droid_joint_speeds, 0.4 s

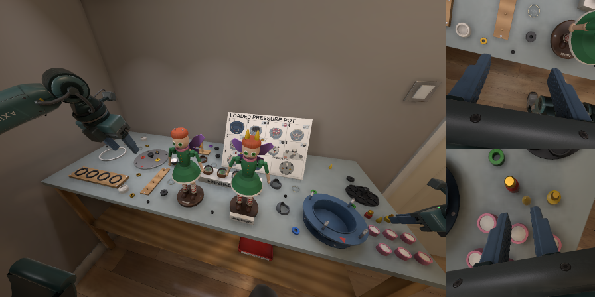R joints 97 73 -120 77 -62 41 -38, 528 -483 822, 45 24 -86, 47 -88 0, 24. L joints 114 82 -95 108 -89 90 26, 439 419 1029, 32 -1 -95, -1 -100 1, 67. Torso joints 337. Base. Camera 116 20 1286, 82 19 -54, 22 -97 0

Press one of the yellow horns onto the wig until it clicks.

[-0.25, -0.16, 0.06, -0.21, 0.19, -0.16, -0.20, 0.72, 0.00, 0.00, 0.00, 0.00, 0.00, 0.00, 0.00, 0.39, 0.000, 0.000, 0.000, 0.000]
